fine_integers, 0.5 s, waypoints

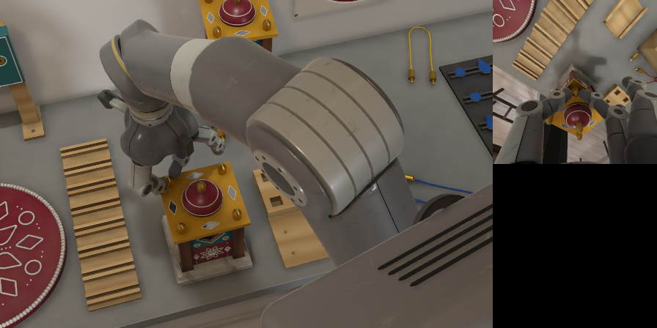R 527 127 996, 2 -5 -100, 40 -92 5, 11, tips 0 -17 176, 30 93 177, 0 17 178, -30 93 177. Base. Camera -81 334 1931, 50 -29 -82, -49 -87 1
52650,12662,99597,30239,6298,194,1087,0,-1709,17560,3034,9306,17687,0,1708,17812,-3034,9272,17701,0,0,0

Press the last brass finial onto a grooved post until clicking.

52627,12672,99814,30236,6302,180,2111,0,-2309,17560,3034,11720,16318,0,2108,17769,-3034,11942,16116,7,3,1
